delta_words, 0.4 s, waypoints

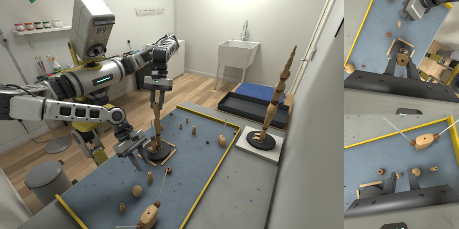R -117 500 419, 41 87 -29, -58 0 -81, 30. L -72 365 618, -12 94 -32, -94 0 35, 27. Base. Camera 643, -1 55 83, 100 2 0

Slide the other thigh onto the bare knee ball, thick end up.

R right 0 L left 20 up 10 near 2 close 27 B500500500
